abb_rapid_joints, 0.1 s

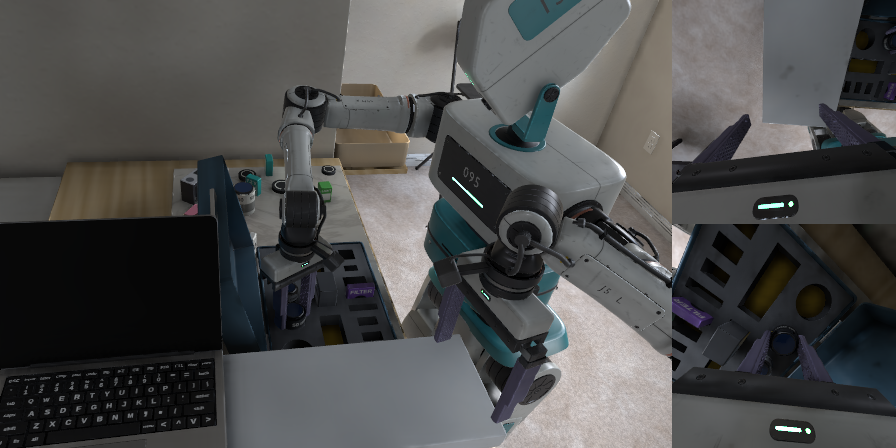R joints 93 18 -98 90 -87 83 -35, 463 -39 930, 0 0 -100, 95 30 0, 49. L joints 128 68 -96 114 116 -111 50, 350 320 1147, 0 0 -100, 0 -100 0, 128. Torso joints 384. Base. Camera 770 664 1749, -38 -70 -61, -91 40 10
T_ROB_R: MoveAbsJ [93.5,17.6,-98.0,89.8,-86.6,83.1,-35.5], vmax, fine, tool0;
T_ROB_R: g_MoveTo 49.2;
T_ROB_L: MoveAbsJ [128.3,67.8,-95.8,113.7,116.1,-110.8,50.0], vmax, fine, tool0;
T_ROB_L: g_MoveTo 128.0;
Set_torso [384.0];
Set_base [0.0,0.0,0.0];

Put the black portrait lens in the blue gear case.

T_ROB_R: g_MoveTo 59.2;
Set_base [0.0,0.1,0.0];
